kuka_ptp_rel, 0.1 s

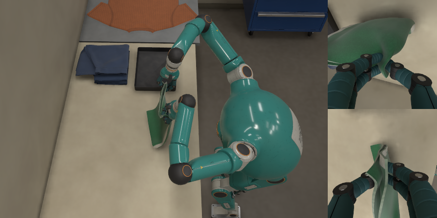R joints 153 69 -87 111 -66 90 66, 462 -116 233, 20 2 -98, -97 -13 -21, 0, tips 0 -10 146, 12 7 148, -12 7 148. L joints 139 70 -65 127 100 -83 6, 436 55 235, 42 -26 -87, 1 96 -28, 0, tips 0 10 146, 12 -7 147, -12 -7 147. Torso joints 338. Base. Camera 306 1023 1651, 8 -58 -81, -99 -14 0

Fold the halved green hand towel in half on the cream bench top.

R: PTP_REL {A1 0.03, A2 0.33, A3 0.10, A4 0.81, A5 0.07, A6 -0.11, A7 0.48}
R: GRIP(0.0)
L: PTP_REL {A1 -0.16, A2 0.12, A3 0.17, A4 0.29, A5 0.31, A6 0.22, A7 0.29}
L: GRIP(0.0)
